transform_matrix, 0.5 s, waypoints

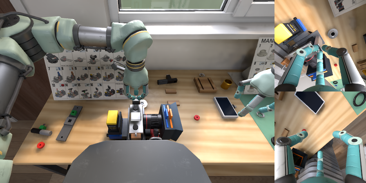R 356 -398 191, -1 0 -100, -98 -17 1, 78, tips 0 -47 147, 41 23 147, -41 24 146. L 431 -1 163, 0 -1 -100, 100 -1 0, 11, tips 0 14 147, 11 -8 149, -11 -8 149. Base. Head -1 49. Camera 101 -3 566, 66 -1 -75, -1 -100 0
right matrix: 0.174 -0.985 -0.011 0.356 -0.985 -0.174 -0.001 -0.398 -0.001 0.011 -1.000 0.191; gripper: 0.078; thumb: 0.000 -0.047 0.147; index: 0.041 0.023 0.147; middle: -0.041 0.024 0.146
left matrix: 0.008 1.000 0.001 0.431 1.000 -0.008 -0.006 -0.001 -0.006 0.001 -1.000 0.163; gripper: 0.011; thumb: 0.000 0.014 0.147; index: 0.011 -0.008 0.149; middle: -0.011 -0.008 0.149
base: 0.000 0.000 0.000
head: -0.010 0.853

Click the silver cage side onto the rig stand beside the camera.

right matrix: 0.174 -0.985 -0.010 0.355 -0.985 -0.174 0.000 -0.398 -0.001 0.010 -1.000 0.191; middle: -0.041 0.024 0.147
left matrix: 0.010 1.000 0.001 0.423 1.000 -0.010 -0.005 -0.001 -0.005 0.001 -1.000 0.162; gripper: 0.015; index: 0.014 -0.007 0.146; middle: -0.014 -0.007 0.146
head: -0.005 0.852
